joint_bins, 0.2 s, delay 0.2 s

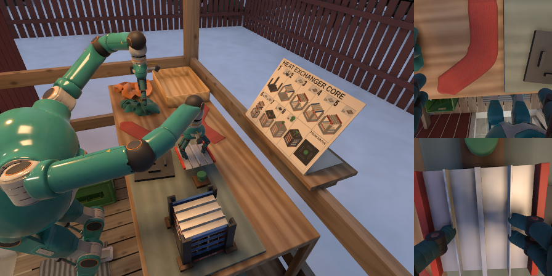R joints 126 38 -80 61 -78 94 44, 615 -54 87, 1 0 -100, -99 -11 -1, 61, tips 0 -41 145, 12 38 147, -12 38 146. L joints 145 78 -83 103 -57 105 -30, 439 207 244, 0 0 -100, 0 -100 0, 126, tips 0 75 145, 12 -74 147, -12 -74 147. Torso joints 380. Camera 436 -808 770, 23 75 -61, 96 -26 4

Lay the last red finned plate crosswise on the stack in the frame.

134 149 127 138 134 136 120 94 128 128 128 128 128 128 128 128 128 128 128 128 128 128 128 128 255 128 128 128 128 128 128 128 128 128 128
